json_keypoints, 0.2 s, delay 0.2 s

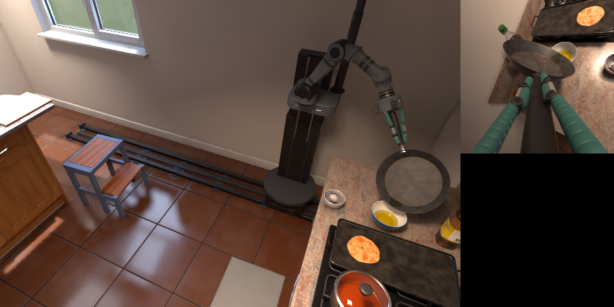R 481 515 324, 50 52 -69, 78 -62 9, 21. Base. Camera 1732 255 1131, -68 -32 -66, -43 91 0
{"arm": {"points": [420.8, 451.9, 406.7, 464.8, 527.4, 321.9, 496.8, 501.7, 325.7]}, "base": [0.0, 0.0, 0.000]}

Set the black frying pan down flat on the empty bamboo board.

{"arm": {"points": [431.7, 441.9, 414.5, 482.8, 514.4, 333.1, 498.3, 501.9, 334.2]}}
